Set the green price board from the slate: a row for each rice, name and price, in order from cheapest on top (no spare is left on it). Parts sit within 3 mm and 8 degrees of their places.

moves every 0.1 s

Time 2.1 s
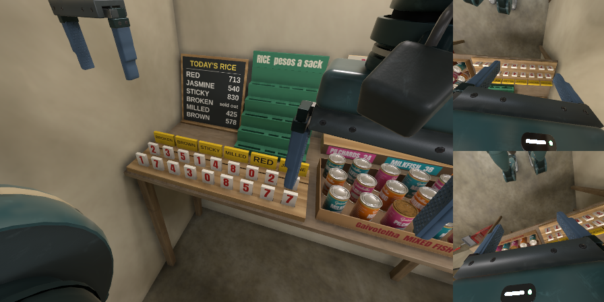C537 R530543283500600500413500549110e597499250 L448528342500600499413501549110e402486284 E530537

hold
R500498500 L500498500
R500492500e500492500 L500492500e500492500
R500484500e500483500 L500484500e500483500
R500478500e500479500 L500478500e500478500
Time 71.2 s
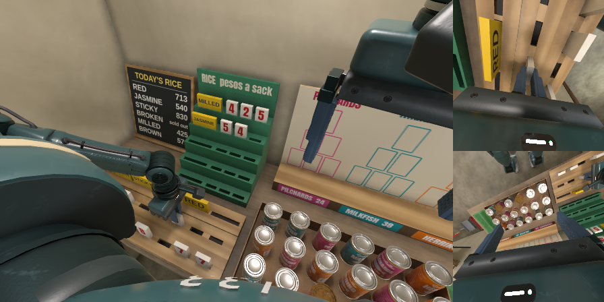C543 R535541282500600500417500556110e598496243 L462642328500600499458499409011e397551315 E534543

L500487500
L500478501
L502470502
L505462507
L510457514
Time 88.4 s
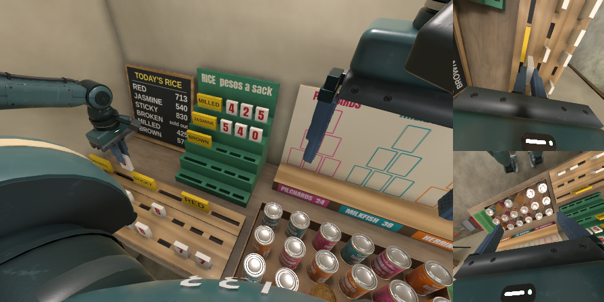C543 R535541282500600500417500556110e598496243 L422615363499600499458499409011e388527303 E534543

L553491508
L553492507
L553492507
L552492507
L553492507
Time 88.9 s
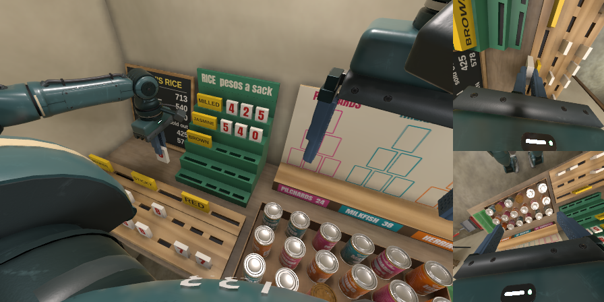C543 R535541282500600500417500556110e598496243 L448610366499600499458499409011e396543315 E534543

L553492507
L554491507e534524526
L552492507501500499500
L552493508
L550496511
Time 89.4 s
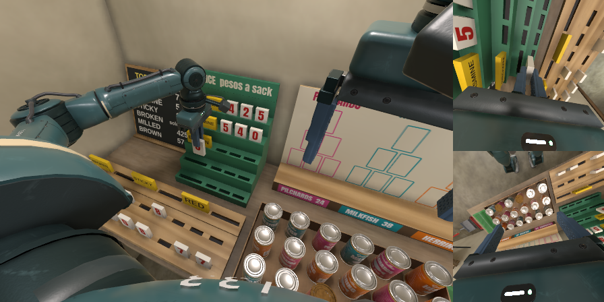C543 R535541282500600500417500556110e598497243 L481606371500600500458500409011e415557329 E534543

L546503519
L537510525500500500500
L522511522
L511509516
L503506508
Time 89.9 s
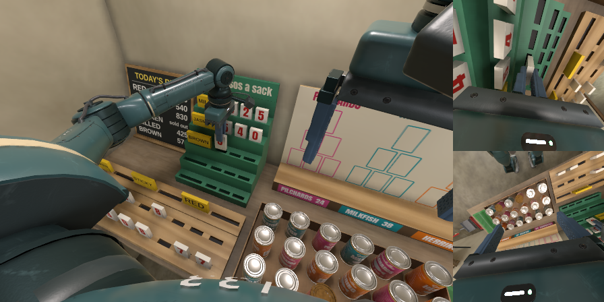C543 R535541282500600500417500556110e598497243 L495610381499600500458499409011e435562336 E534543

hold
hold
hold
L500502500
L501506499
L501508499
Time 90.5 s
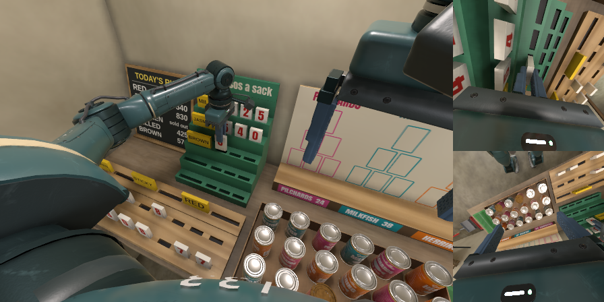C543 R535541282500600500417500556110e598497243 L495612381500600500458500409011e436563336 E534543

L500509500
L500510500
L500510500
L500506500
L500502500
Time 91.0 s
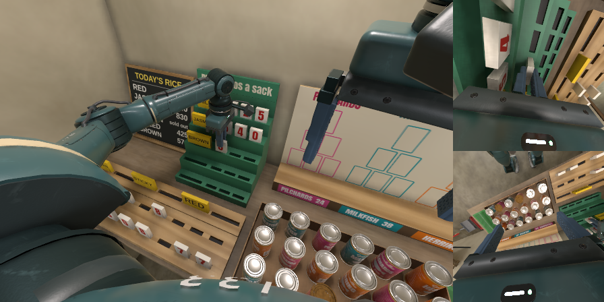C543 R535541282500600500417500556110e598497243 L495616381500600500458500409011e436564335 E534543

hold
hold
L500500500500500500511
hold
hold
hold
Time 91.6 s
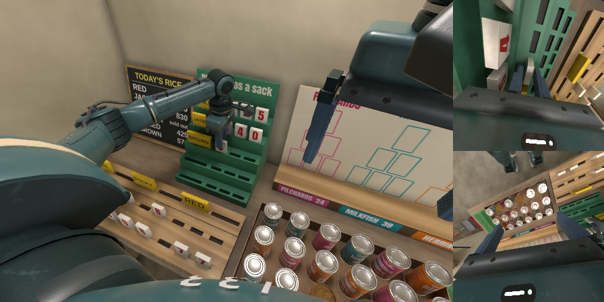C543 R535541282500600500417500556110e598497243 L495617381500600500458500409022e436564335 E534543

L500496500
L500490500
L498480496500500500506
L496469489
L492473476e480489498
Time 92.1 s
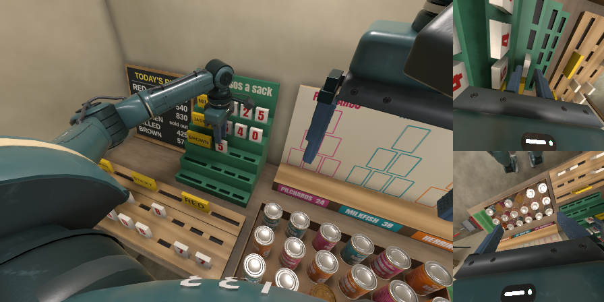C543 R535541282500600500417500556110e598497243 L494608379500600500458500409028e434562335 E534543

L487488462
L484503454
L484513453
L485518453
L485520453
